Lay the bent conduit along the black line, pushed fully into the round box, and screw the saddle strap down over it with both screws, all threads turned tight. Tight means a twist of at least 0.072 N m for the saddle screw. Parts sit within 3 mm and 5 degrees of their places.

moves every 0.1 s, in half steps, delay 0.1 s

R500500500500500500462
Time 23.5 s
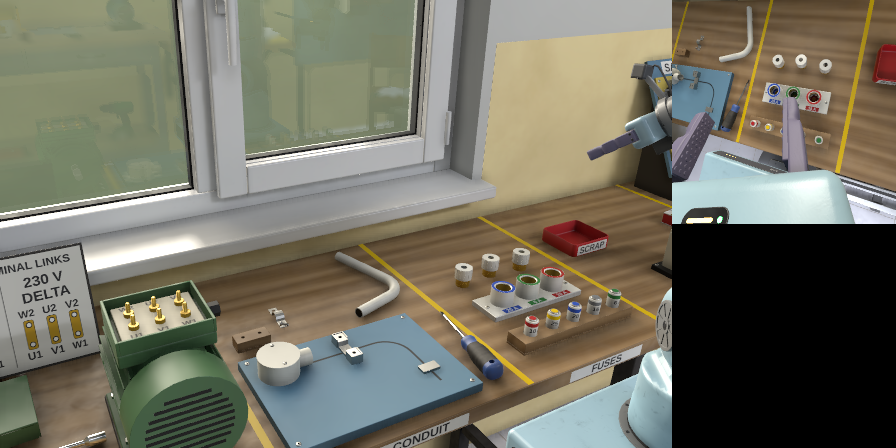C524 R616583508437561548566508575072e625513414

R491506504
R475514509
R451526517500500498500
R431536525499502496500
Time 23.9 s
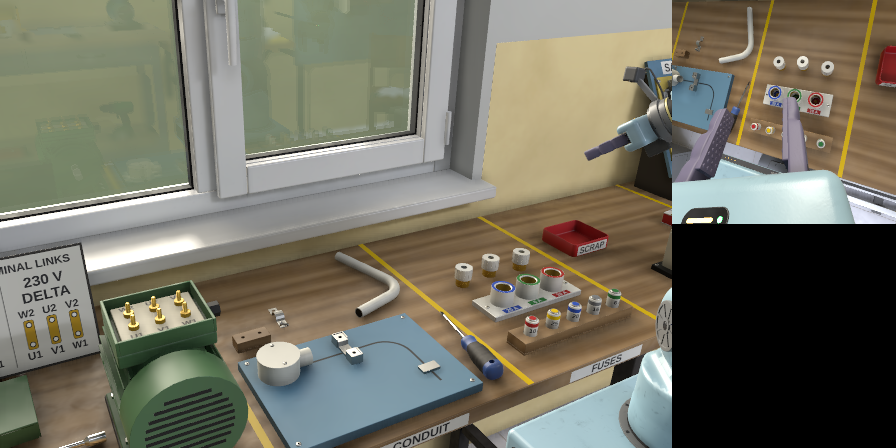C524 R610586510438561549566507575037e625513416

R415544530
R409548530499502496500
R406552532
R406550532501502496500
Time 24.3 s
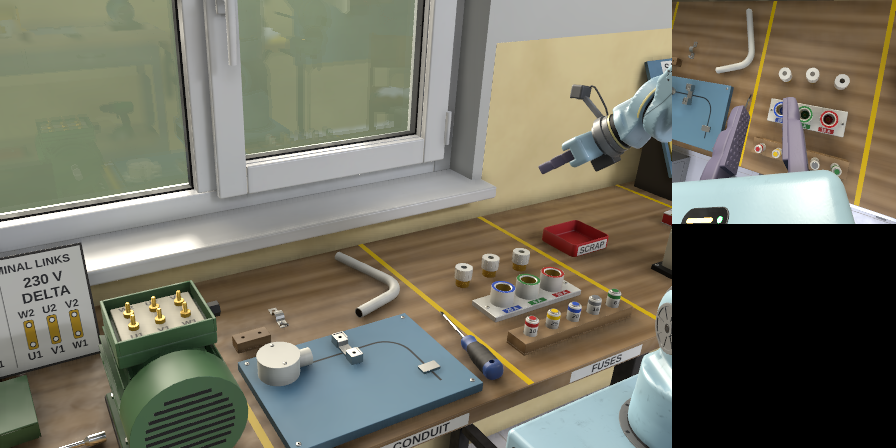C524 R591596516440564549567506574034e624513427

R406552534501502496500
R406552532499502496500
R408552532
R408552532500502498500
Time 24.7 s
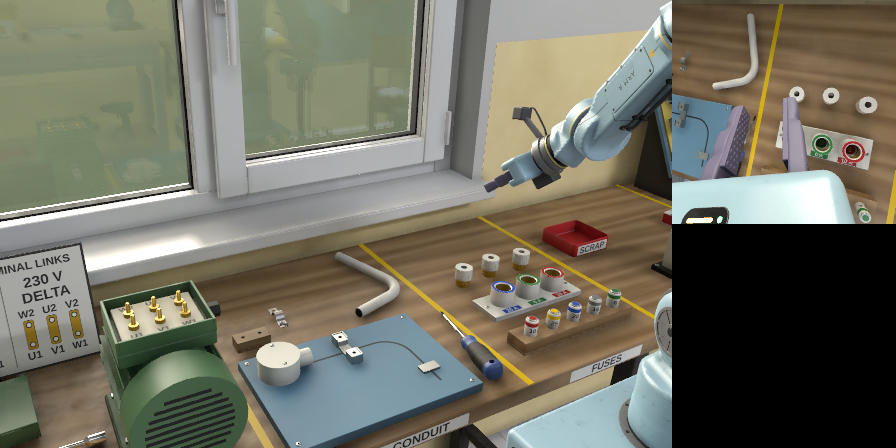C524 R571607523443566549568504573034e619515444

R408554534501502496500
R408554532499502496500
R408556532499502496500
R410556533501502496500
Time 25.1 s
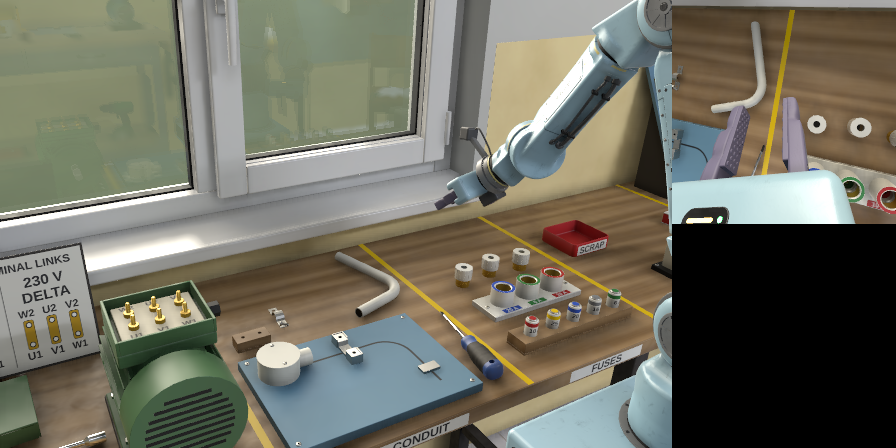C524 R549621531446568549569503572034e606522461

R412558533
R414562533500502498500
R416564534501502496500
R417568532501502496500e401564528
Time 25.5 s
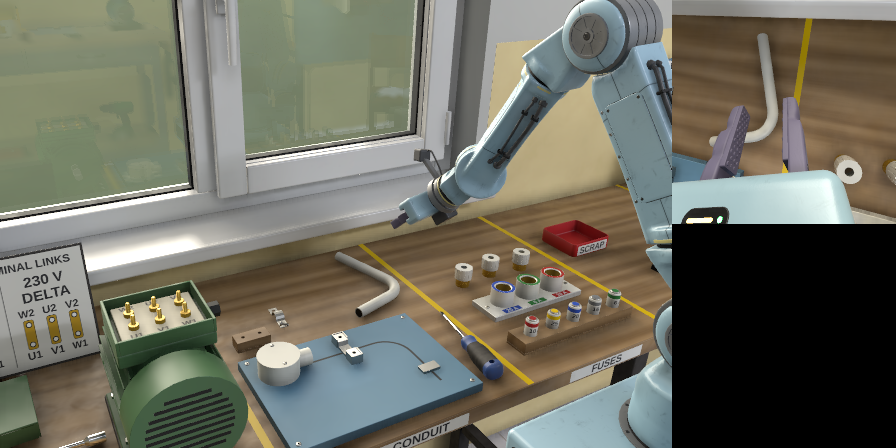C524 R531635538449570550570501571034e587532470

R425572532e403568521
R436574528500500498500e412570518
R456564523
R474546515
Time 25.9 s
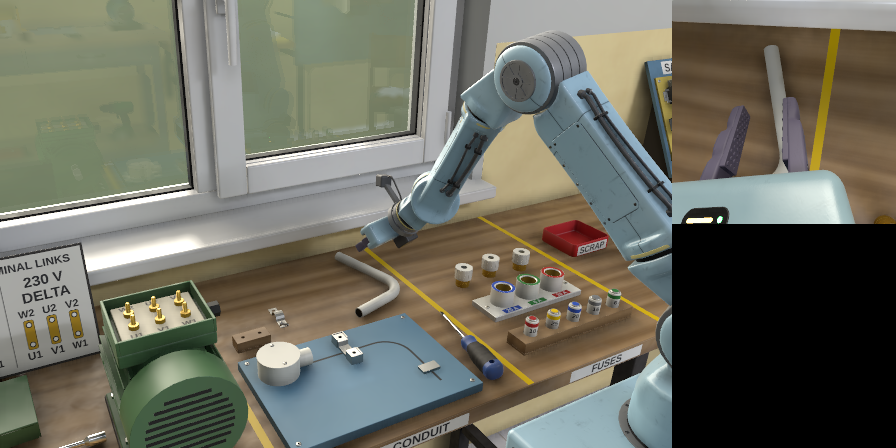C524 R519649543450571550571500571034e569546475

R489526510
hold
hold
hold
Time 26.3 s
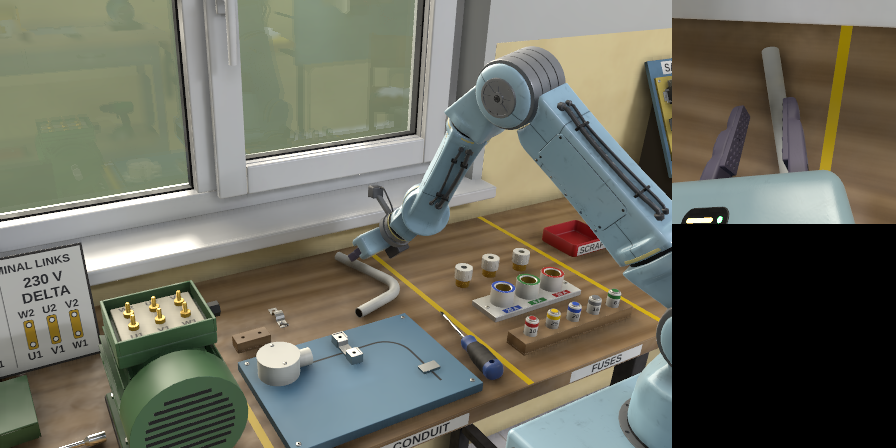C524 R518651544450571550571500571034e567549476

R498502501
R494512507
R489522514
R485530519500502500500
R483532521
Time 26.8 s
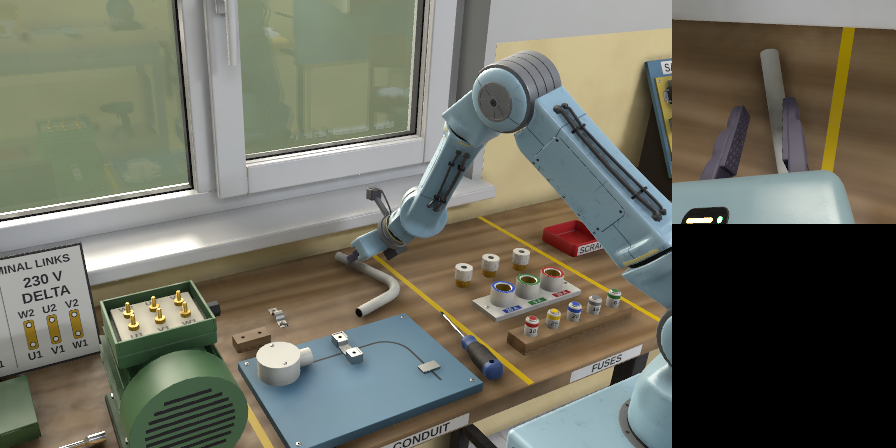C524 R516656547450571550571500570034e564554478

R482528516
R485520511
R491510504
hold
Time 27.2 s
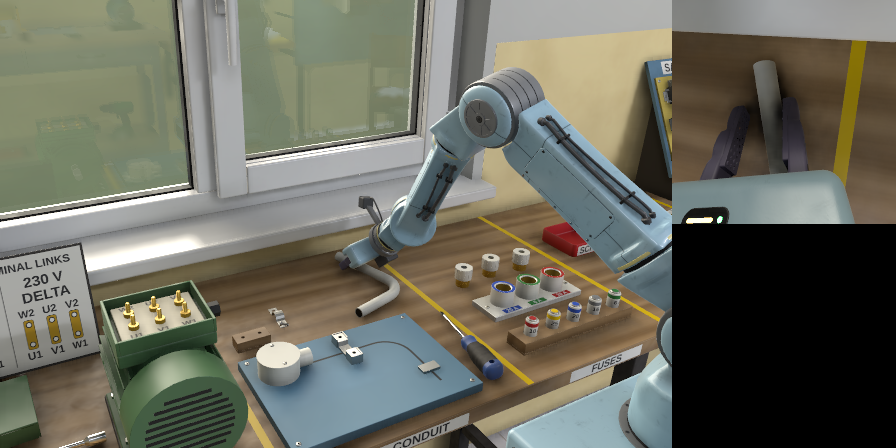C524 R513660549450571551571500570034e562559481

R500500500
hold
R500500500500500500466
hold
hold
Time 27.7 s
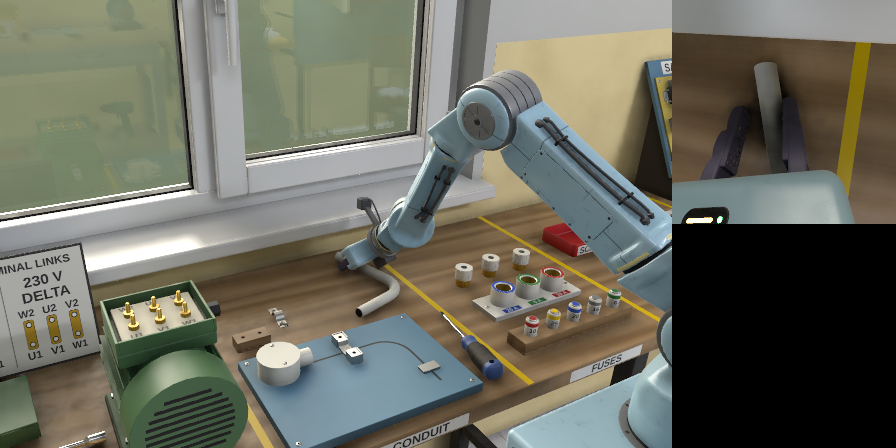C524 R513660550450570551571500570030e562559481

hold
hold
hold
R500498500
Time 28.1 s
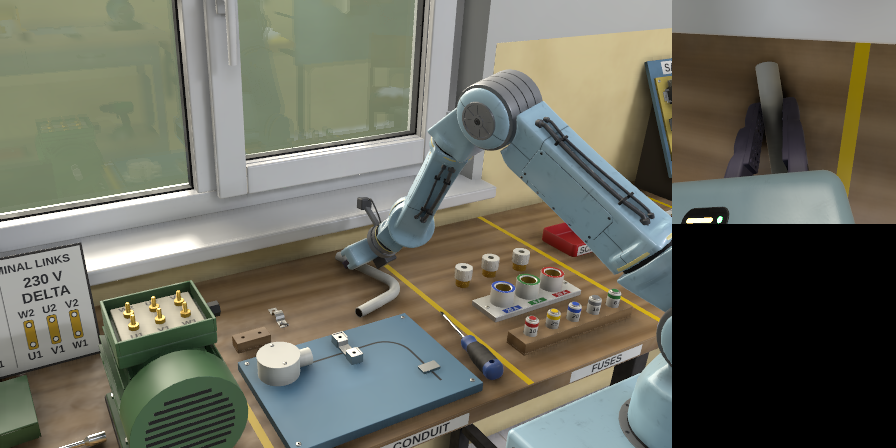C524 R513660550450570551571500570018e562559481

R500484500
R499466494500496500500e511476488
R495456470500486500500
R491456440500474500500
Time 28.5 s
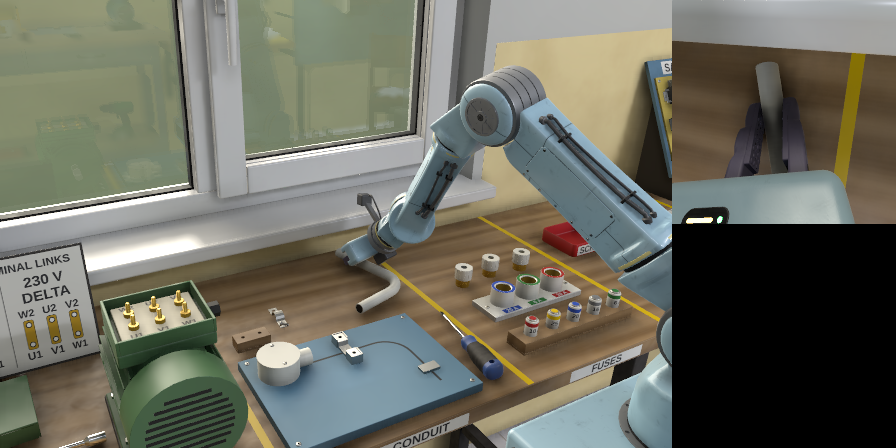C524 R513655548449570550570500572018e564554478

R489466413498462500500
R488476394498452500500
R485486388500448500500
R485490386500448500500
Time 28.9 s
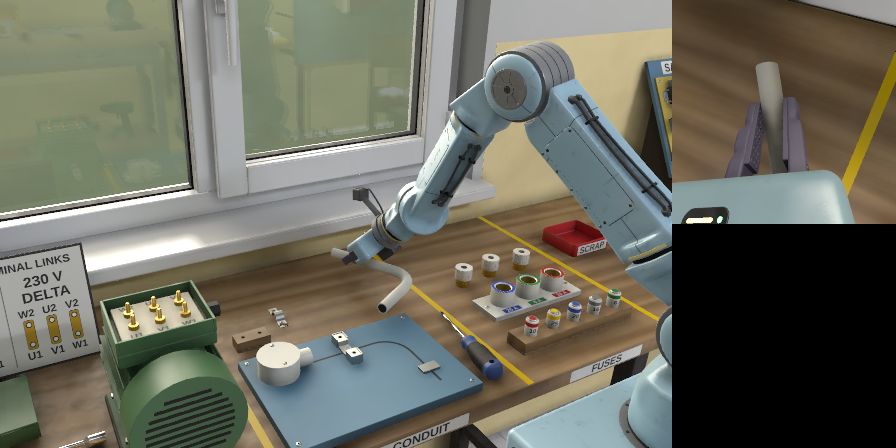C524 R510648526435570529541500591018e572545476

R486496384498448500500
R486498384498448500500
R486500384500448500500
R486502384500448500500e508494500
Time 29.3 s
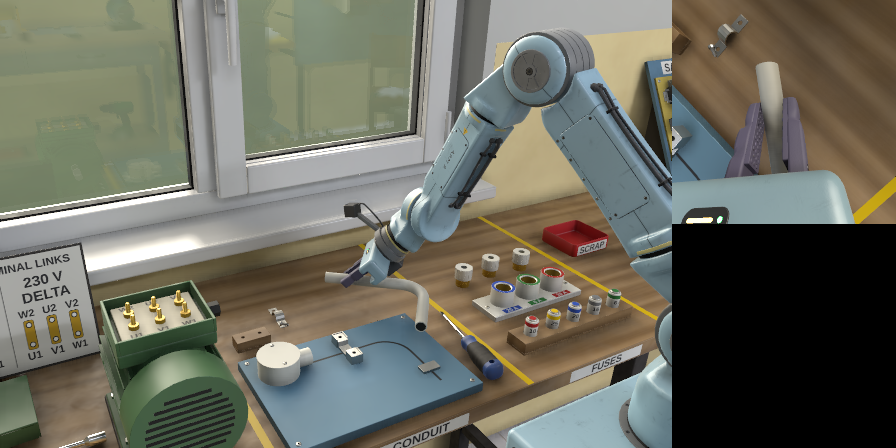C524 R507647504429570506508500600018e576541474

R484504383498450500500e502498500
R483506385500450500500e493502496
R483510389500452498500
R481512403499458498500
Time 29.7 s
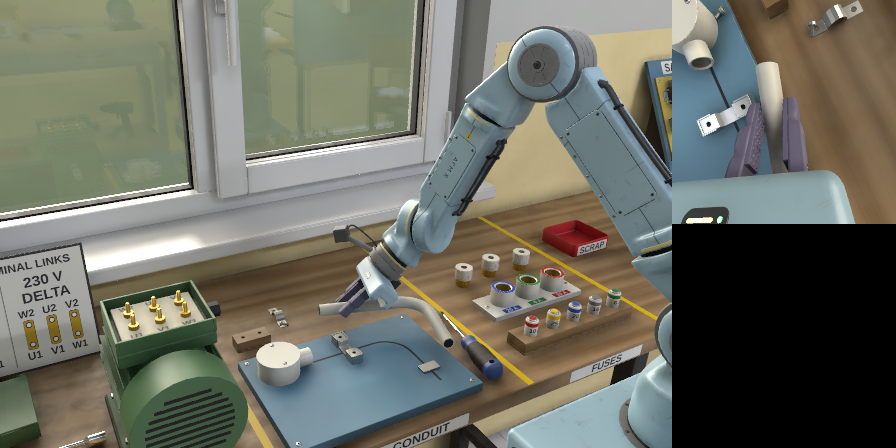C524 R503648476433571477467499594018e574541473

R483512430498472500500
R485512460500484500500
R492508482
hold
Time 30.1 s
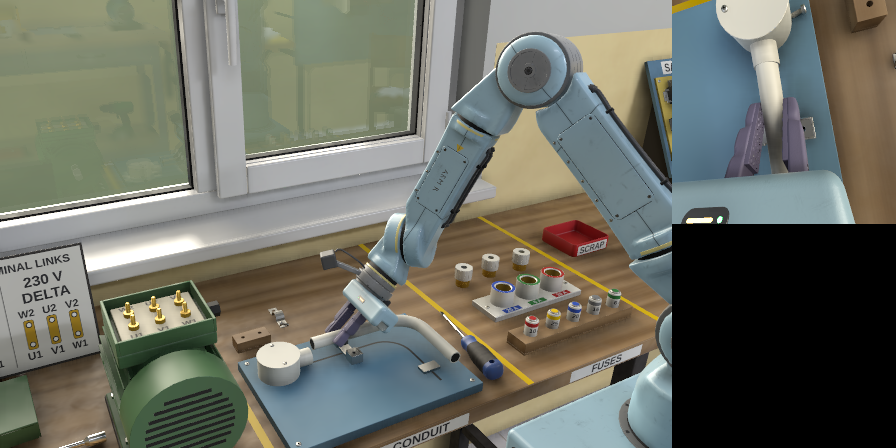C524 R500651466437571467454500589018e571543472

hold
hold
hold
R500504500
R500508500500500502500
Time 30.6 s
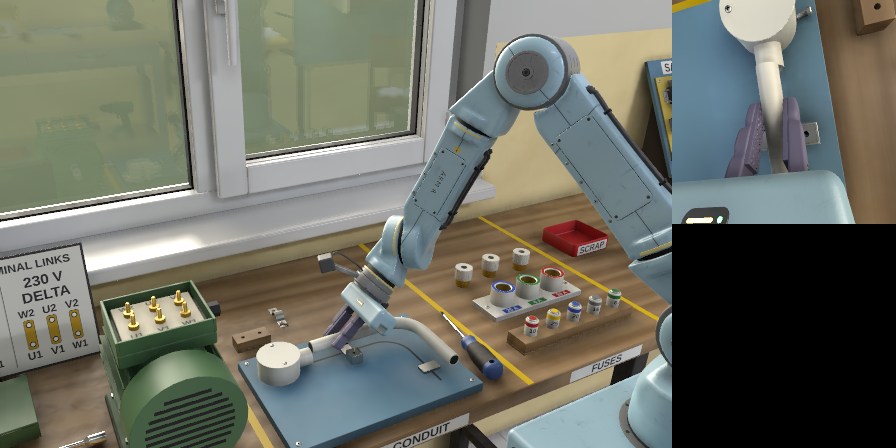C524 R500651466437571467454500589018e570543472

R500512502
R501512502
R500510500
R497508497
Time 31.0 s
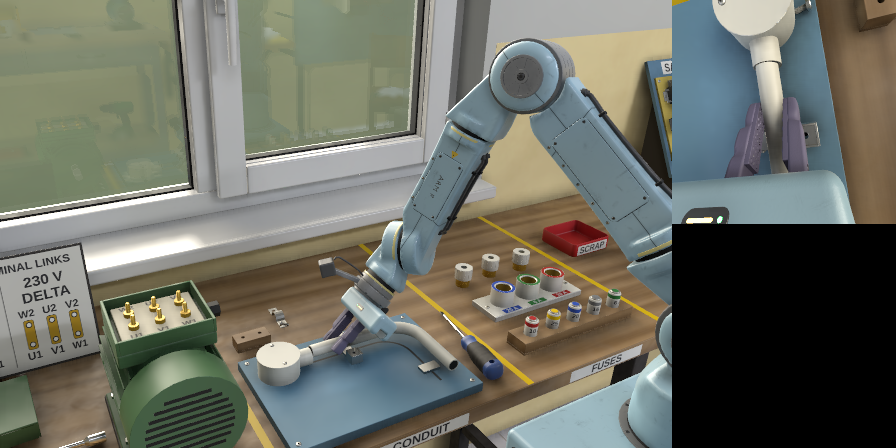C524 R500653466437570467454500589018e569545474

R495508497
R493506496
R491502496
R489500495
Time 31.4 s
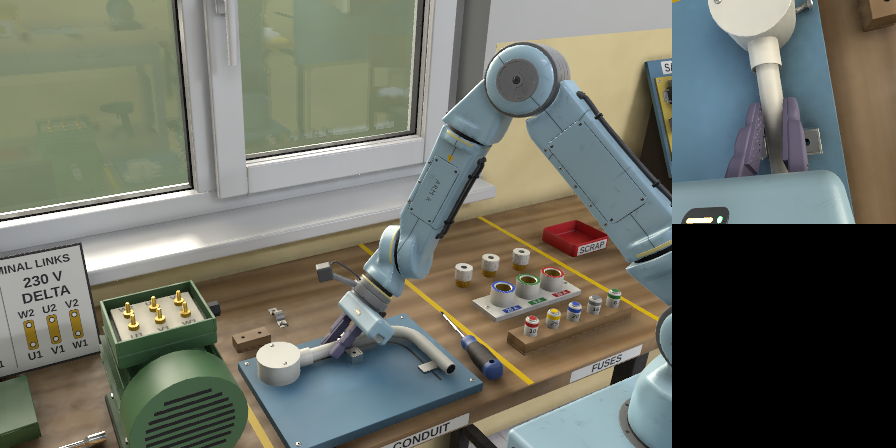C524 R499655465437570467454500589018e568546474

R489500493500500502500
R491500496
R491500496
R489500495
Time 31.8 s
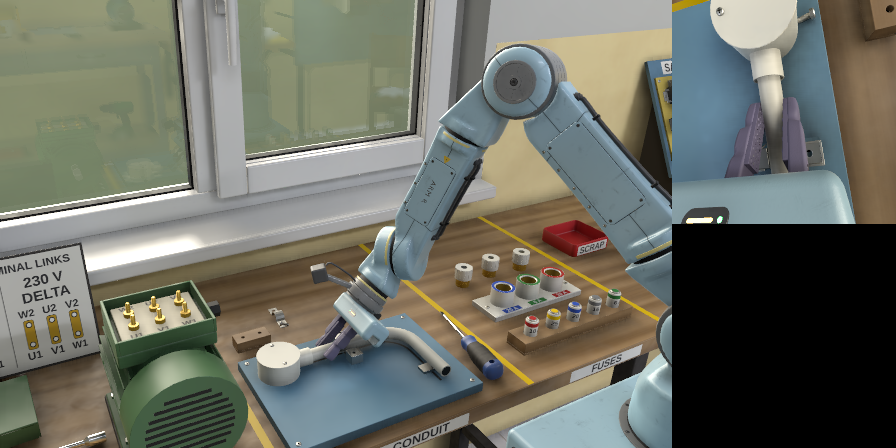C524 R497655464437570467454500589018e567547473

R489500495
R489500495
R491500494
R487500493
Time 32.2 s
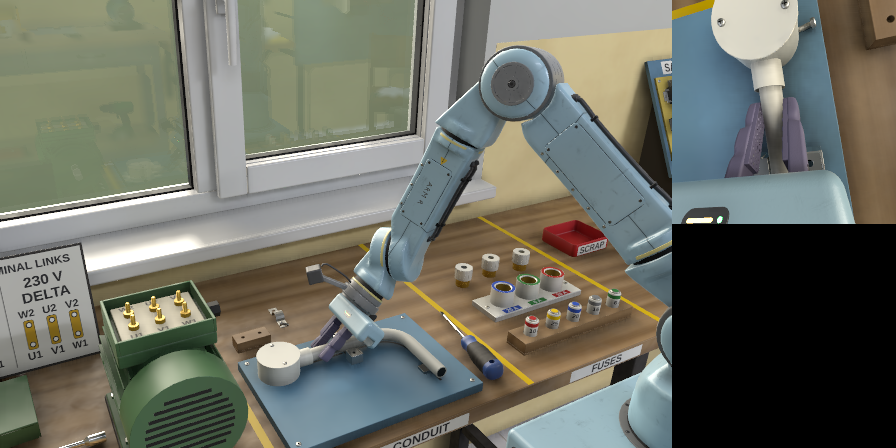C524 R495655463437570467454500589018e566547472

R500500500500500500500
hold
hold
hold
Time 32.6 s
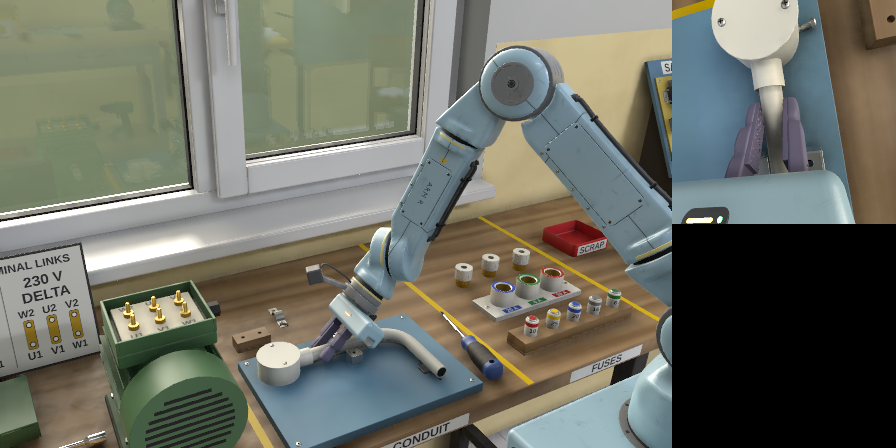C524 R495655463437570467453500589018e566547472

hold
hold
R498500500500500500512
hold
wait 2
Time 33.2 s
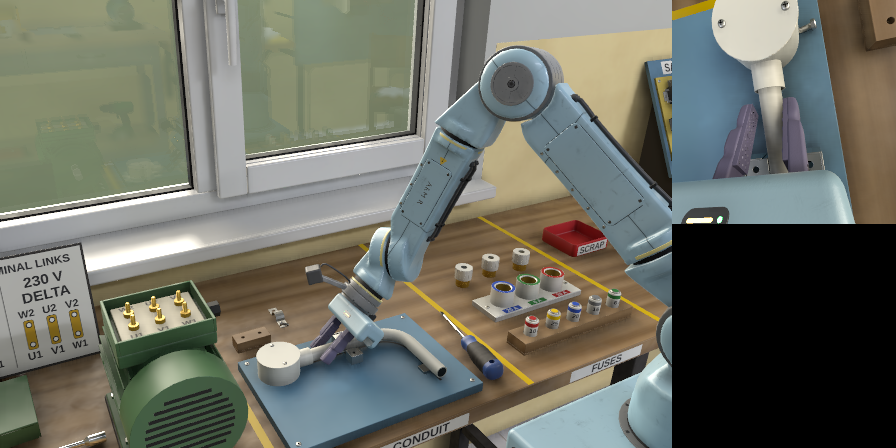C524 R495655463437570467453500588030e566547472

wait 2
R500500502
R503490505
R509476506
R509464516500508502500
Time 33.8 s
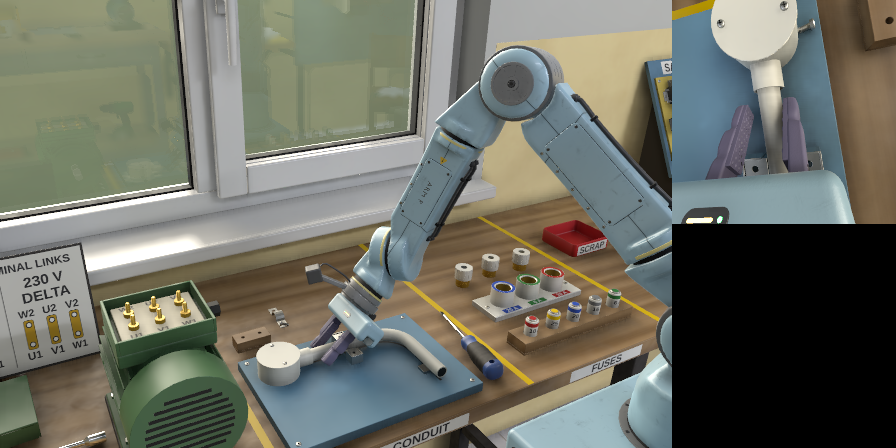C524 R496652464437570467453500589030e568545472

R504462528498520501500
R494474546497536503500e503478470
R482488561499552506500e472488444
R472496567499560506500e453498428
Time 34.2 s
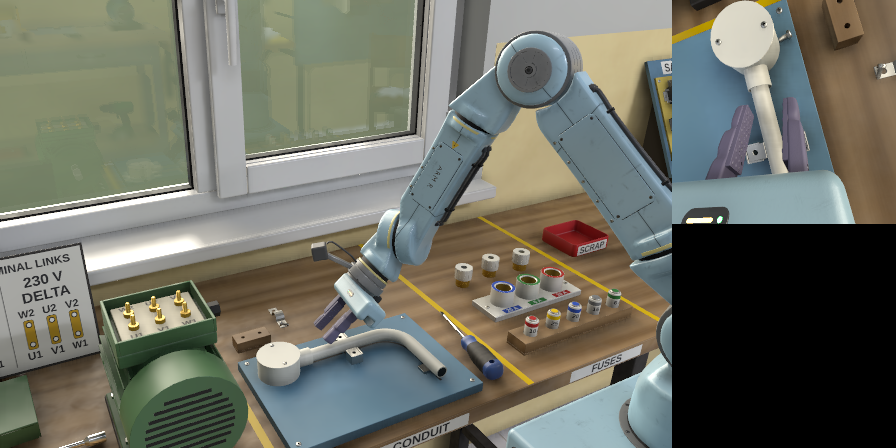C524 R495647472430568479472500596030e568541465

R467506570501560506500e444512434
R463520571501560506500
R464530566501554506500
R472534543501536504500
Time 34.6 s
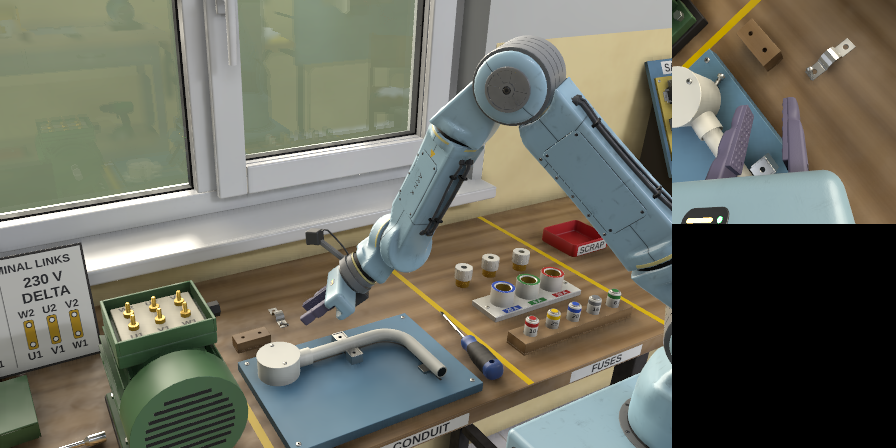C524 R488649487425565511516501599030e556546454

R480530522501516502500
R490518508502506500500
hold
hold
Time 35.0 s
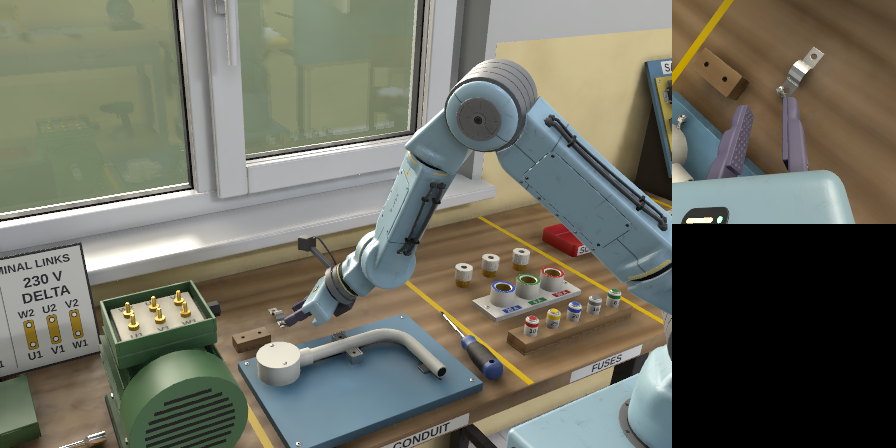C524 R485654491426564521528500596030e551550453

hold
R493508503500500500487
R485516505
R478522507
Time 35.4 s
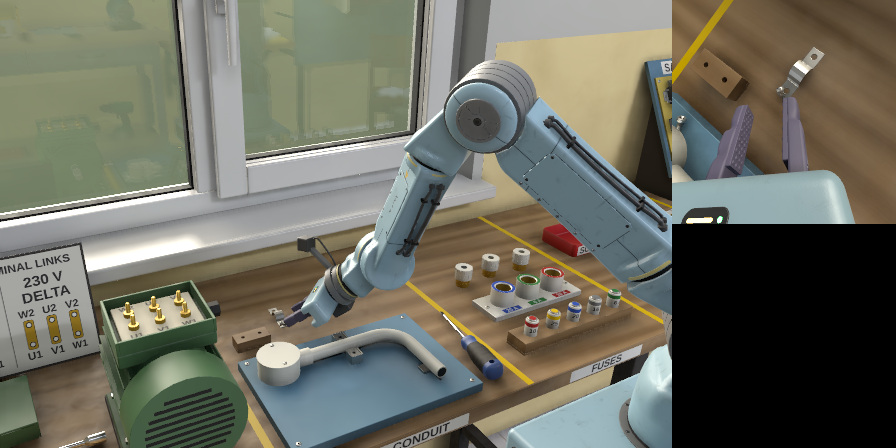C524 R484655492426564521528500596028e550552453

R478522507
R480520506
R485514503
R492508500
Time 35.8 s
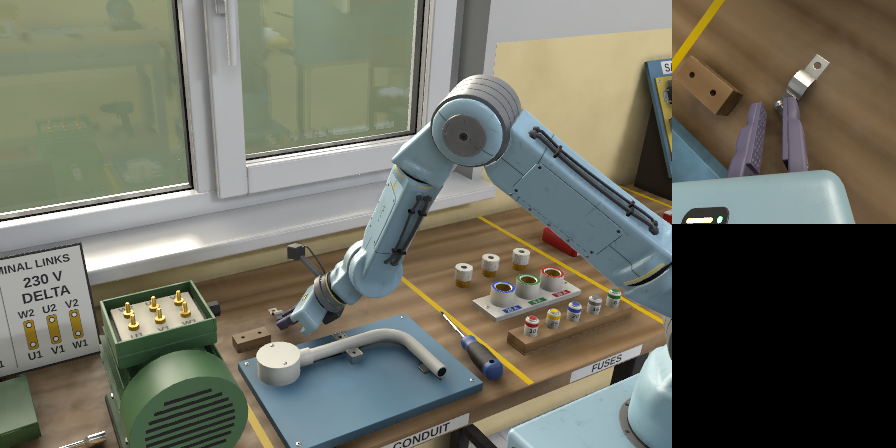C524 R479660493426564521528500596017e546556454

R498506501
hold
hold
R500504500500500498488
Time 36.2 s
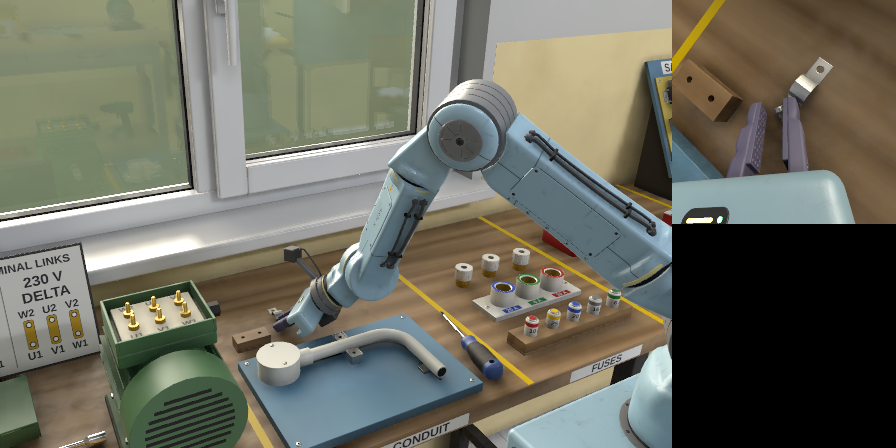C524 R479660493426564521528500596017e546557454

hold
hold
hold
hold
